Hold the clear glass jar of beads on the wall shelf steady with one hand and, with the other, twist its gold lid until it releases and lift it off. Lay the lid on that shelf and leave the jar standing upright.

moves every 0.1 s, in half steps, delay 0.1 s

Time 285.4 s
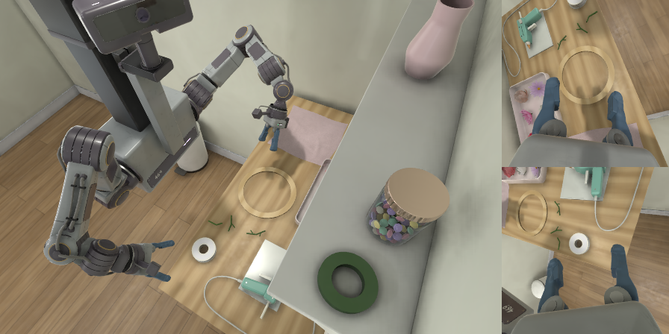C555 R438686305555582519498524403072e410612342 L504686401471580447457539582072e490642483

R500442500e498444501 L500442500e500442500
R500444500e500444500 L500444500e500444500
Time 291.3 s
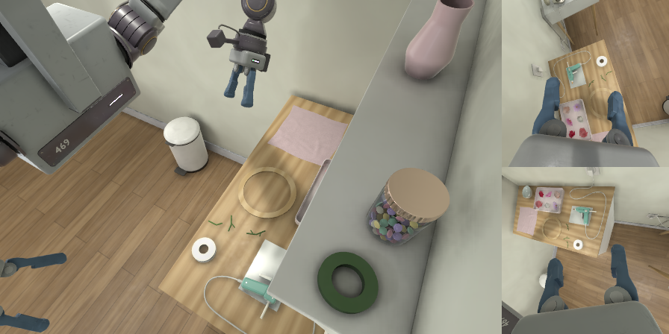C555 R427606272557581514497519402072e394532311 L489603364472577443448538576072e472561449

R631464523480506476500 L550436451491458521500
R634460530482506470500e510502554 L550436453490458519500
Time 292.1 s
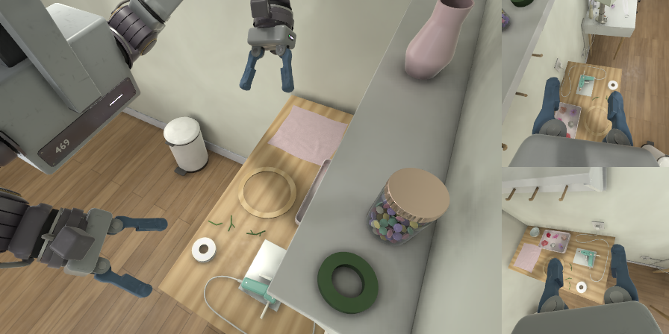C555 R471593282580559496493503400072e394531323 L505582349487566426412527539072e475557438

R631448544492506458500e494498455 L547442456492460518500
R630448542492506458500e505504436 L547440456492460518500
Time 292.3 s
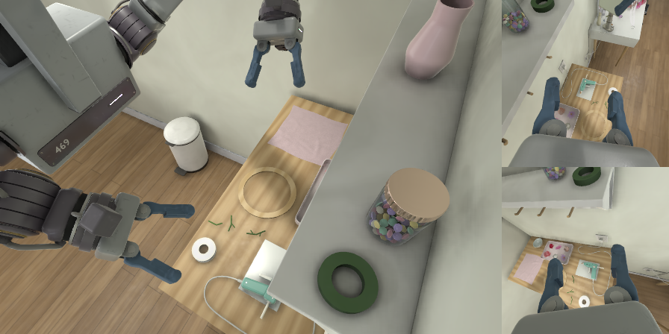C555 R479590284585553494492502400072e393531322 L508578346490564424408524531072e475557436

R630448542494508455500e522514429 L549438455490460519500
R632450537493508453500e546528435 L549436455490458519500
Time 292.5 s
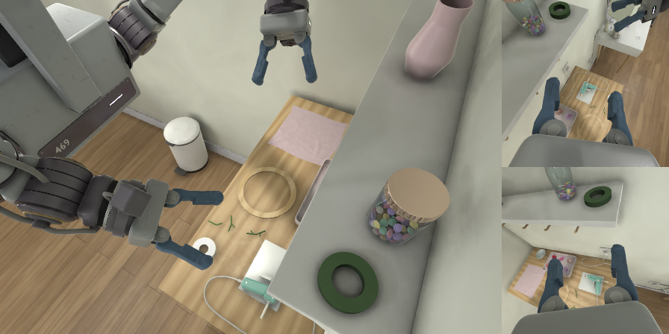C555 R492585289591540492491500400072e394532315 L513572342497562421403518518072e476554430

R633454533494508451500e566544438 L551436455490456519500
R631462523494508451500e581560439 L552434452490456519500
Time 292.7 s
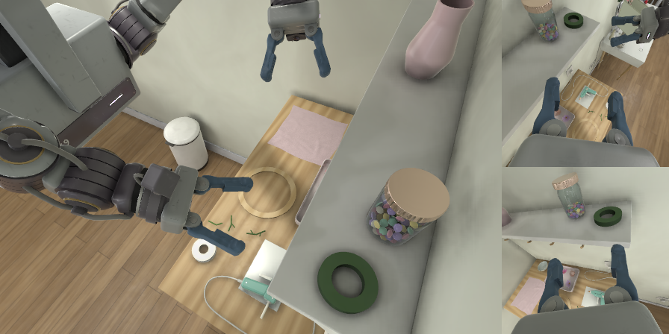C555 R502582291595529489489500401072e399534310 L517567338503559420401513506072e475553426

R625472514495508453500e586574439 L552436452490456519500
R608482503495508459500e582578447 L547442456490460519500
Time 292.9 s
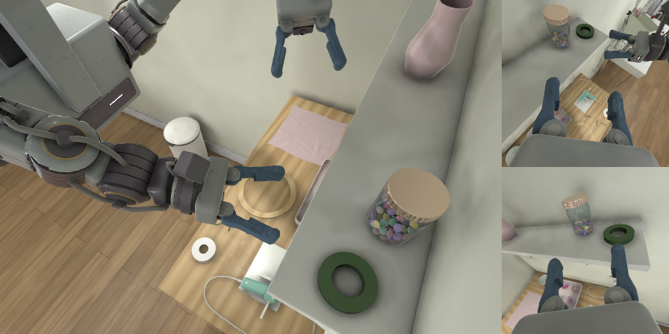C555 R510580293597519488487500401072e402537307 L520563335508558419400509497072e475552423

R588490494495508465500e570574460 L538454466493468516500
R555496492497506475500e546552476 L526470477495478510500
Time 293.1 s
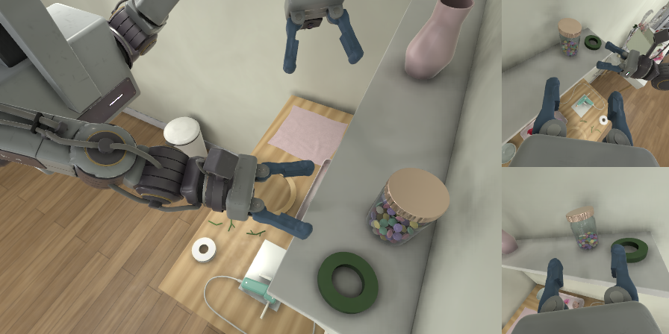C555 R519578293599508485485500401072e409543303 L524559332513557419401503486072e474550416

Re525530486
hold
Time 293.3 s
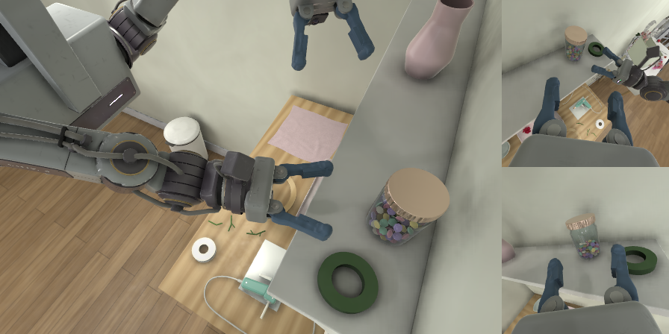C555 R524578292599501484484500401072e414548300 L526556330516556419402500480072e473549411

hold
R502500499
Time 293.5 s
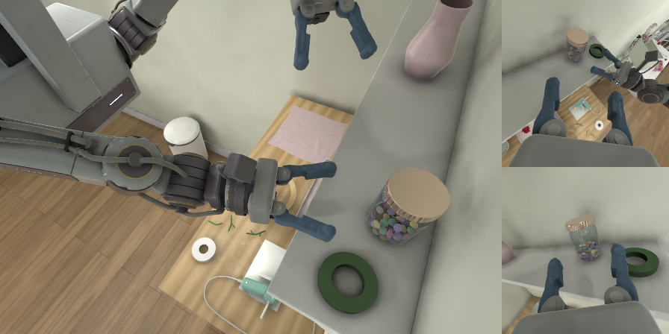C555 R524578292599500483483500401072e415549300 L526556329517556419402500479072e473549410

hold
hold
R515500501e510514494
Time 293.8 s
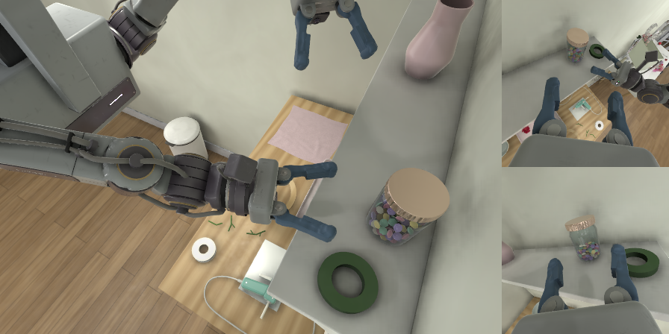C555 R524578292599500483483500401072e415549300 L526556329517556419402500479072e473549410

R533502498e521532488
R560502494e539558485
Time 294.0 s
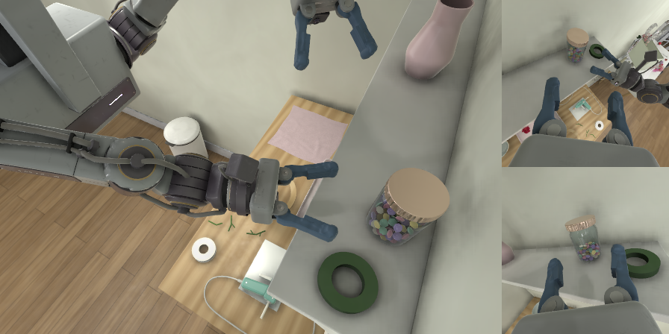C555 R525578292599500483483500401072e415550299 L526556329517556419402500479072e473549410

R577502490e552580491
R583500487e556588502 L500498500
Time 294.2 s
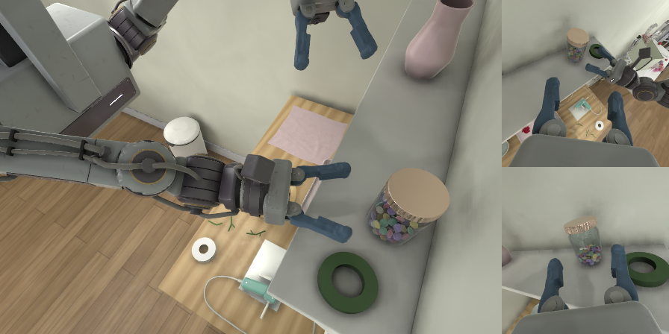C555 R532578292599500483483500401072e420557298 L526556329517556419402500479072e473549410

R576502486e555588515
R560500490e548578524
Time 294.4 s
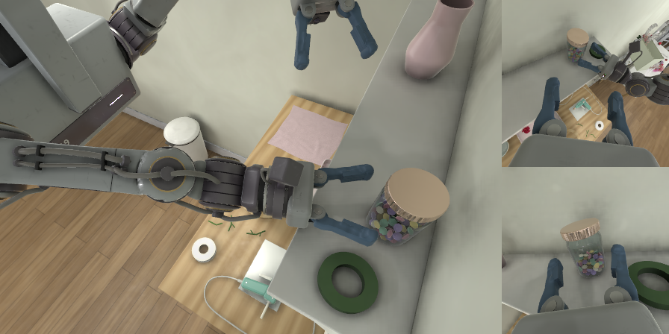C555 R537578291599500483483500401072e422560298 L526556329517556419402500479072e472549410

R547502493e538572526
R533500496e529558525
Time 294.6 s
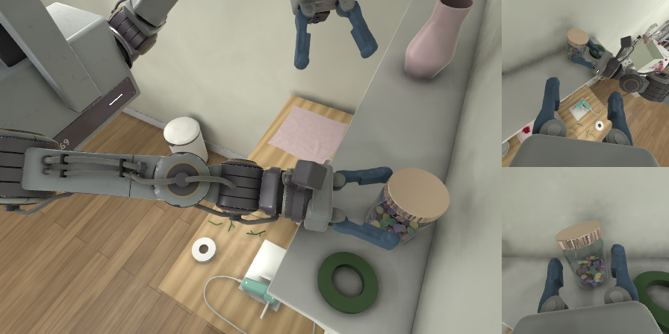C555 R542578290599500483483500401072e426567300 L526556329517556419402500479072e473549410

R525500497e521550522
R515500499e514532514
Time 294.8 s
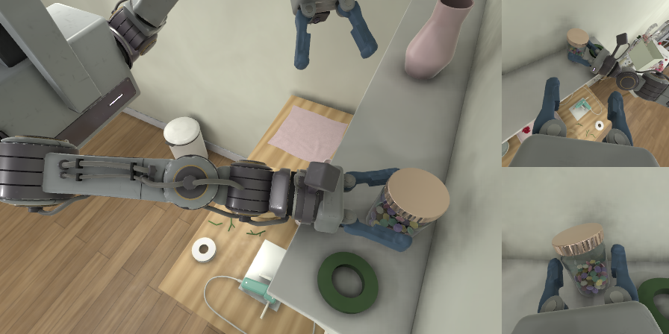C555 R545578289599500483483500401072e429572302 L526556329517556419402500479072e472549409

Re507518508
hold
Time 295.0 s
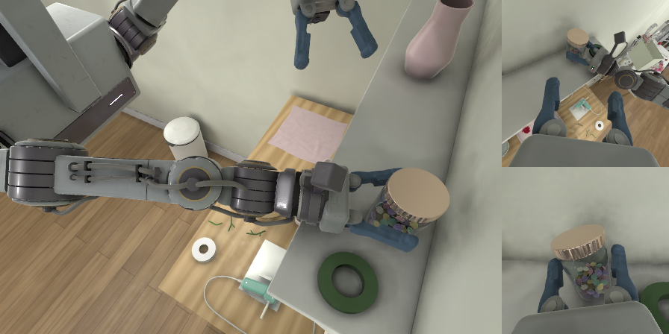C555 R546578289599500483483500401072e431576303 L526556329517556419402500479072e473549410

hold
hold
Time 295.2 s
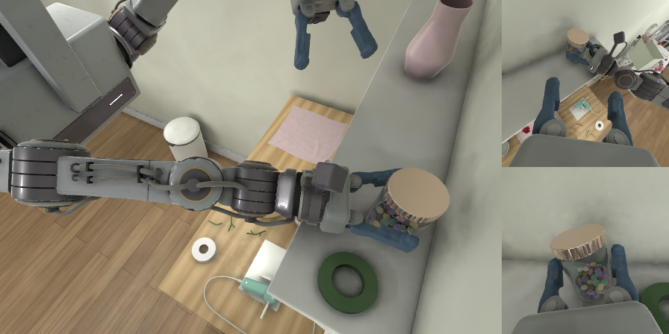C555 R546578289599500483483500401072e431576303 L526556329517556419402500479072e472549410

R500500500500502500460
R500500500500502500460
R500500500500500500460
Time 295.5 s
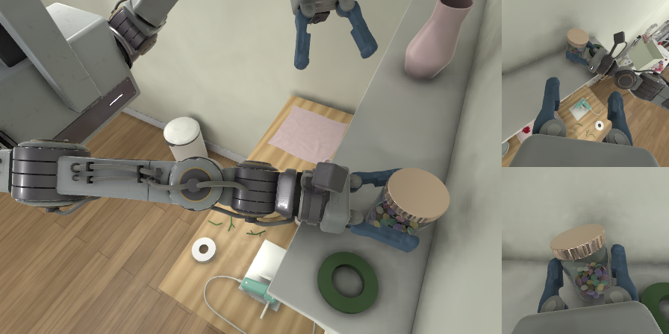C555 R546578289599500483483500401072e431576304 L526556329517556419402500479072e472549410

R500500500500500500460
R500500500500500500490
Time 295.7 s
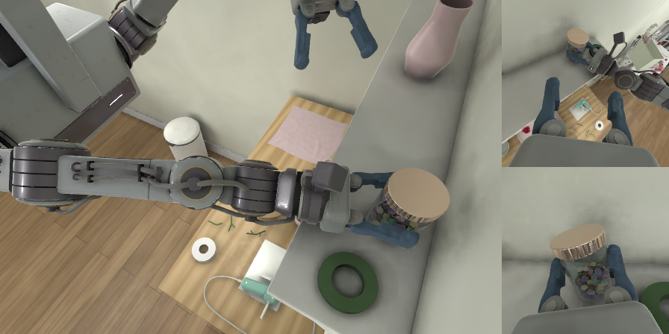C555 R546578289598500483483500402061e431576304 L526556329517556419402500479072e472549410

R500500500500500500490
R500500500500500500490
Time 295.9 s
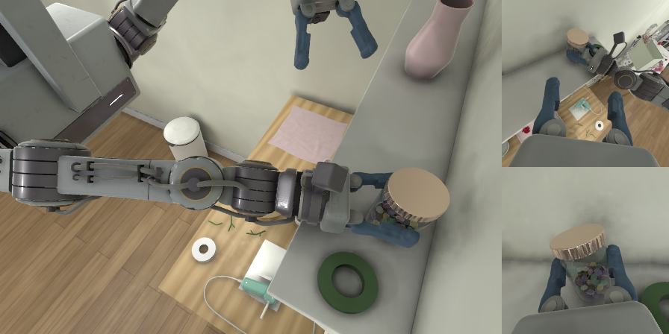C555 R546578289599500483483500401061e431576304 L526556329517556419402500479072e472549410

hold
R498500501500498500500
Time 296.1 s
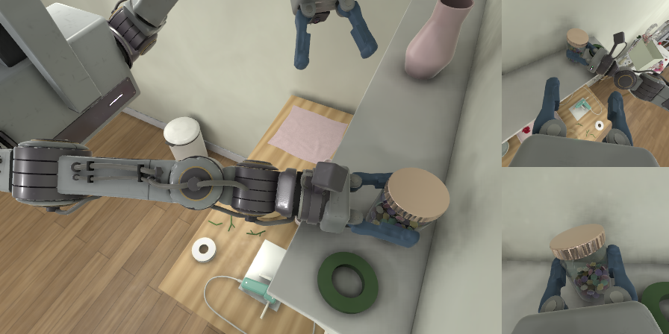C555 R546578289599500483483500401061e431576304 L526556329517556419402500479072e472549410

R490498508500492500500
R480498516500482500500
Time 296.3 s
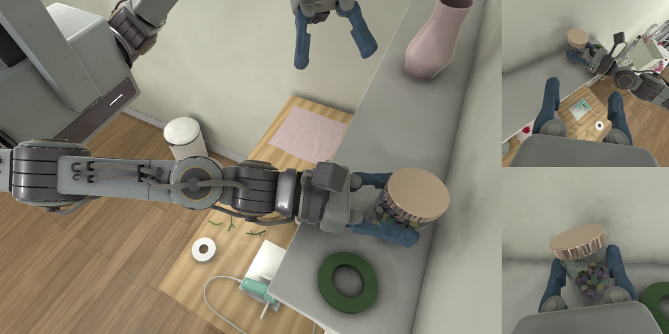C555 R546578289599500483483500401060e431576304 L526556329517556419402500479072e472549410

R471498526500470500500
R465498531500462500500
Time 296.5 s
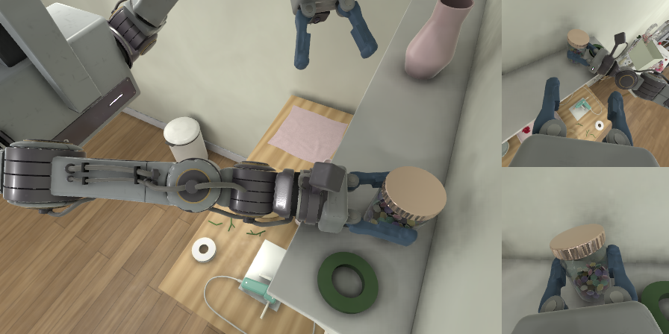C555 R545578290599500486486500401060e429574301 L526556329517556419402500479072e472549410

R464498533500456500500
R465498533500452500500 L501502497497500499500
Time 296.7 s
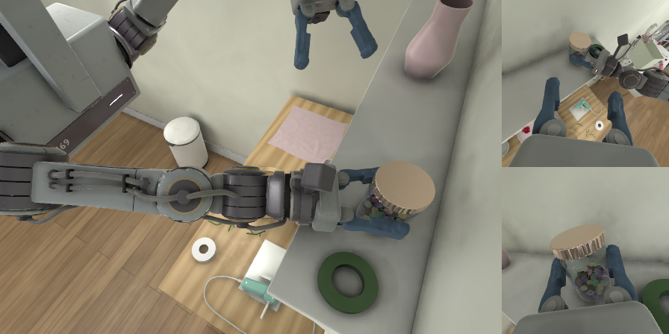C555 R542578293600500495495500400060e427570297 L526556329517556419402500479072e472549410

R468498529500452500500 L500504489490500497500
R470500529500450500500 L502508478483502496500
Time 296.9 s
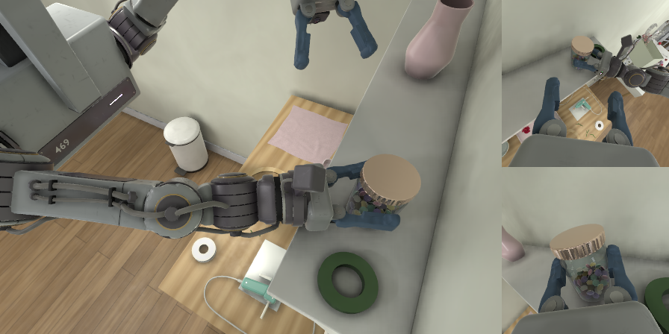C555 R540578295600500507507500400060e424569293 L526556329517556419402500479072e473549410

R471500526500450500500 L503512463472504494500
R475498525500450500500 L504518449463504493500
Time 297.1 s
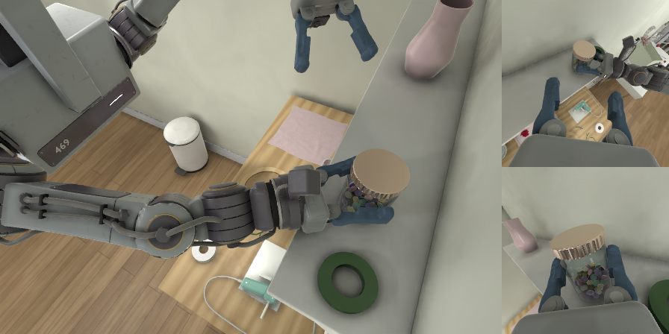C555 R537578298597500524524500403060e423571289 L526557327518552416402500479072e475552412

R477498524500452500500 L507522435459504492500
R479498523499452498500 L508526426459504492500
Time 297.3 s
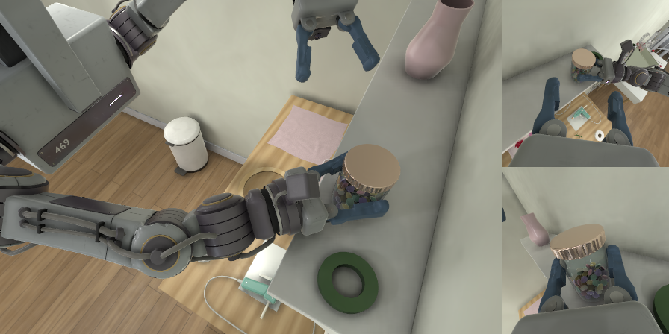C555 R535578300593500537537501407060e424575289 L526558323517543411402500481072e479557415

R481500518499458498500 L508528426468504495500
R485504510499466498500 L509528434480502497500
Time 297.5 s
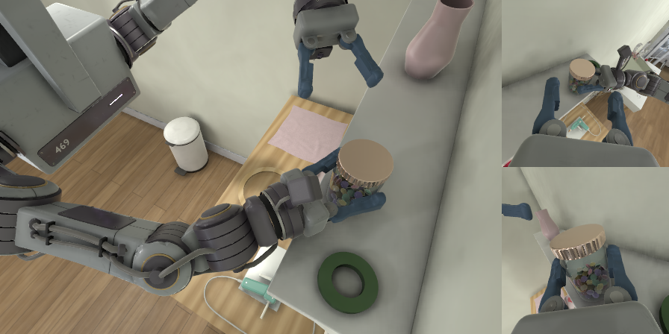C555 R534578302589500546546501411060e426579289 L527560319517535408402500482072e480559414

R488506502500478500500 L507520457489500498500
hold
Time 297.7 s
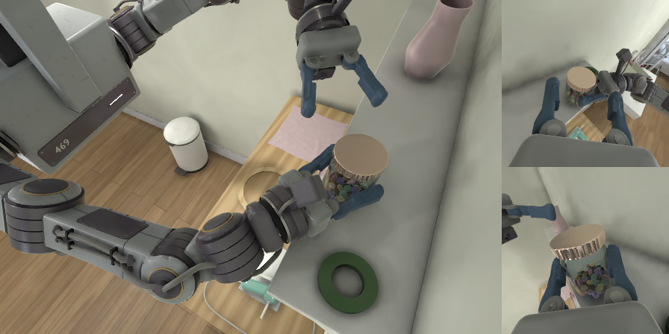C555 R532578303584500555555500416060e429586293 L528562313517528406402500482072e482563412

L501504491497500499500
hold
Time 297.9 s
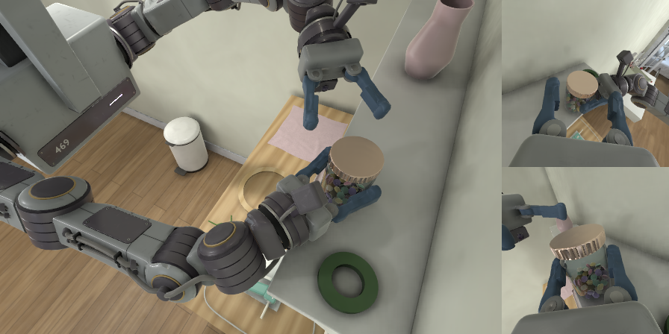C555 R532578303581500559559500419060e430588295 L528563310517526405402500482072e483565410

hold
hold
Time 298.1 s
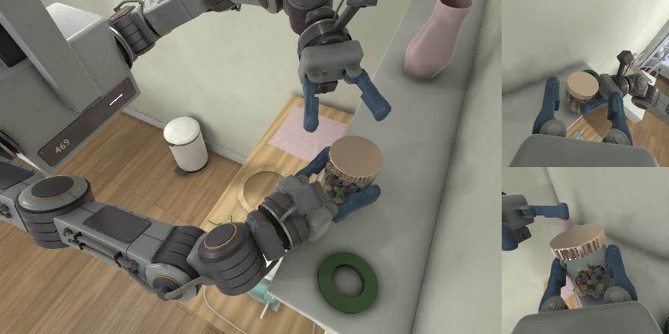C555 R531578303581500559559500419060e430588295 L528563310517526405402500482072e483565410

L503504492500508500500
L506508483500518500500
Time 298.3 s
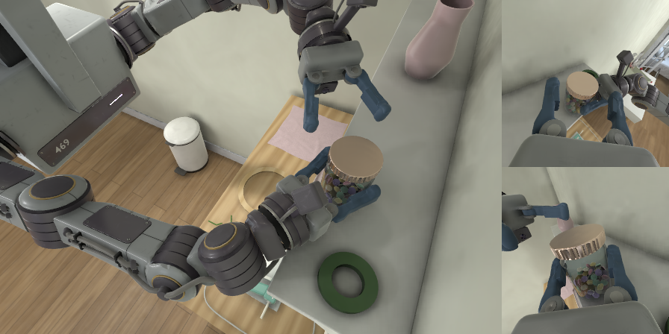C555 R531578303581500559559500419060e430588295 L528563310516526405401500483072e483565409

L507514469500524500500
L506518461500526500500
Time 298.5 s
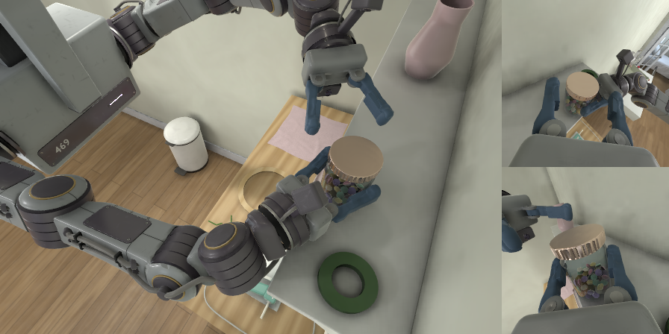C555 R532578303581500559559500419060e430588295 L529564309512526404401500488072e483565408

L506520459500520500500
L503518464500514500500
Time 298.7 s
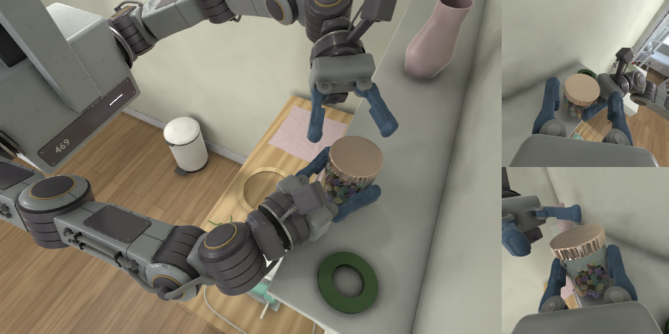C555 R532578303581500559559500419060e430588295 L529566305503526404400500496072e481567398

L502514471
L500510478499504498500
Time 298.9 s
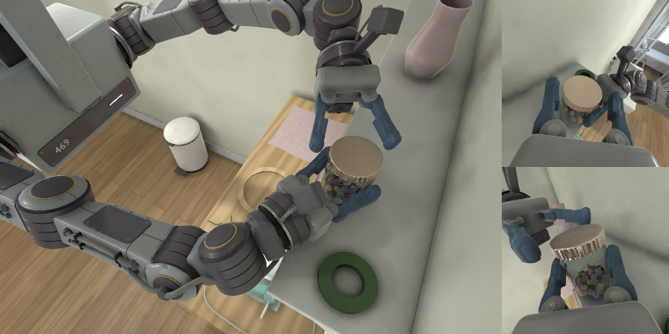C555 R532578303581500559559500419060e430588295 L529567303501526404400500499072e480568395

L501506485
hold
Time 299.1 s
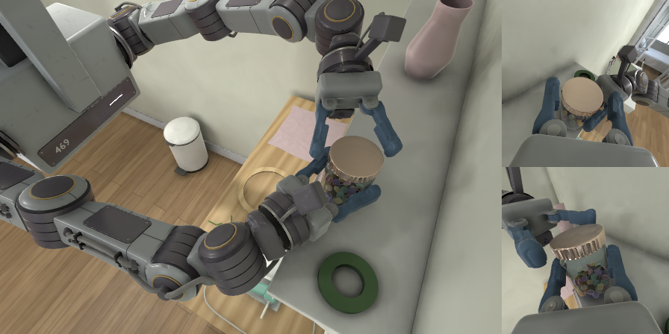C555 R532578303581500559559500419060e430588295 L529568301500526403400500500072e479569391

hold
hold
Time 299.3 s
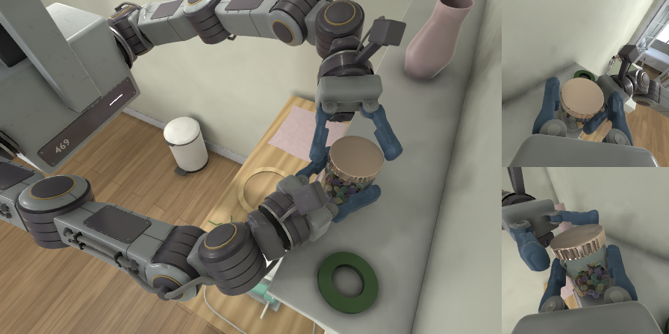C555 R532578303581500559559500419060e430588295 L529568300500526403400501500072e478570389

hold
L500500500500500500460
L500500500500500500460
L500500500500500500460
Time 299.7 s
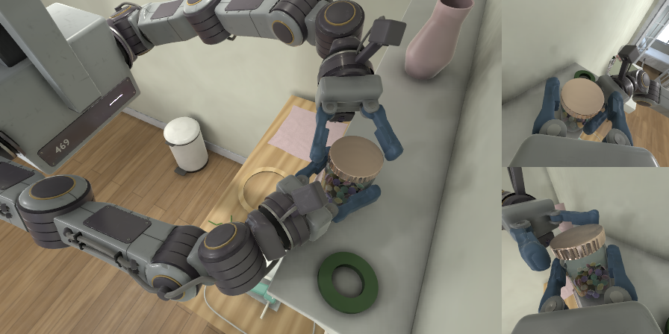C555 R532578303581500559559500419060e430588295 L529568300500526403400501500072e478570389

L500498500500500500460
L497500499500500500460
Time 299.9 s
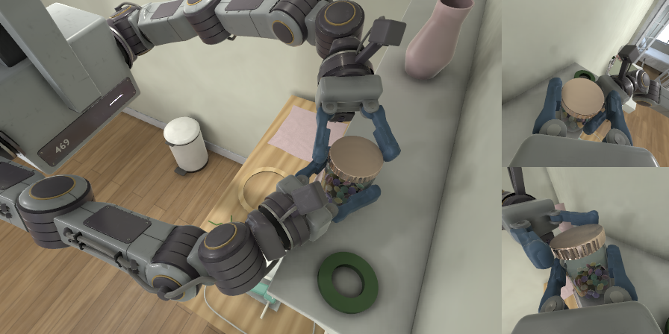C555 R531578303580500559559500420060e430588295 L530568300500526403400501500061e478570389

L497500499500500500490
L497500499500500500490
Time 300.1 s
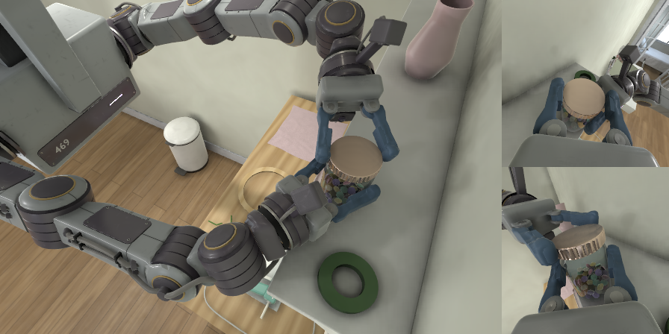C555 R531578303580500559559500420060e430588295 L530568300500526403400501500060e478570389

L498500501501500502490
L499500498501498502500
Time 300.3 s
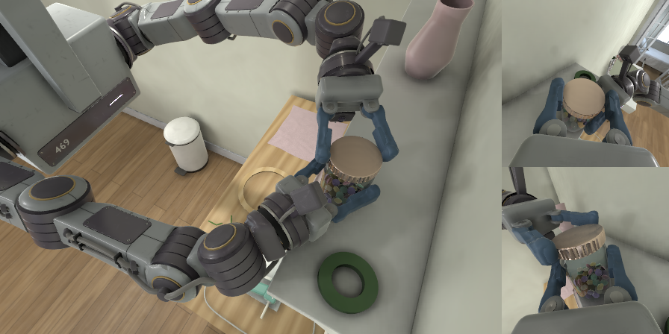C555 R531578303580500560560500420060e430588295 L529568300501526403400501500060e479570390

L502500499499484503500
L504500499501464502500
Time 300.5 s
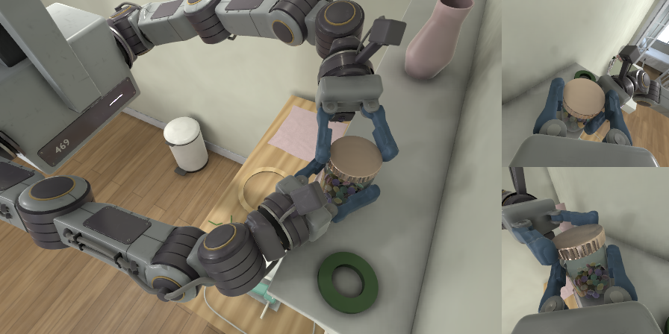C555 R531578303580500560560500420060e430588295 L529568300501526403400500499060e479569390

L506500500501440502500
L507500502500422500500
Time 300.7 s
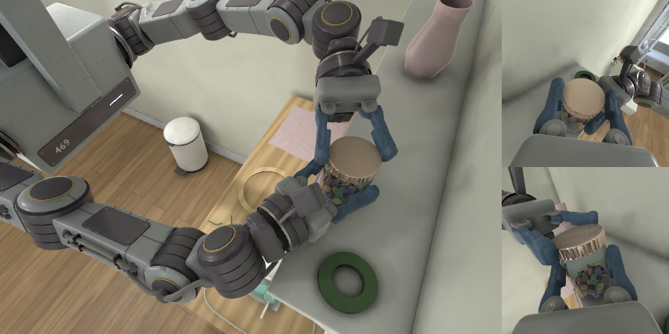C555 R531578303580500561561500420061e430588294 L529568300505526403400500495060e480569393

R507500502 L508500503500412500500
L508500503500410500500
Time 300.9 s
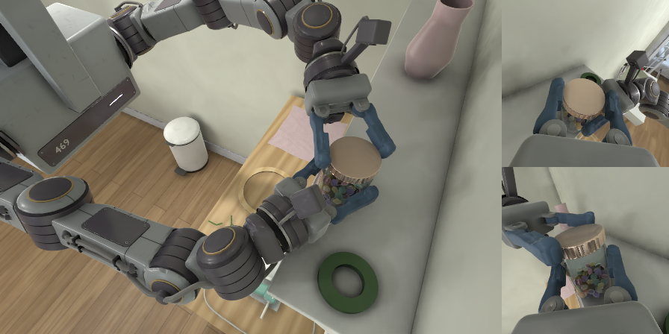C555 R531578303579500561561501421060e429588294 L530568300522526406403500477060e482567399

L508500503500410500500
L506500504500412500500
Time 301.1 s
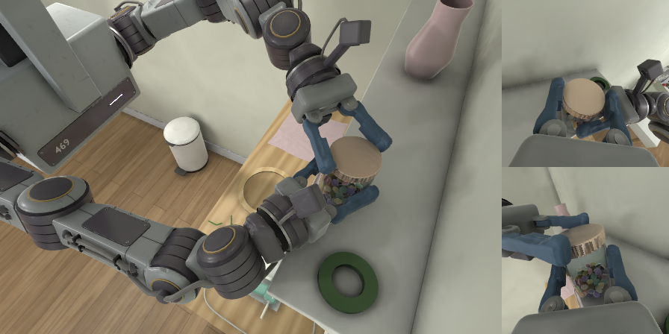C555 R531578303580500560560500420060e430588295 L530568300550526417414500449060e480564399

L504500505499412498500
L502498506499414498500
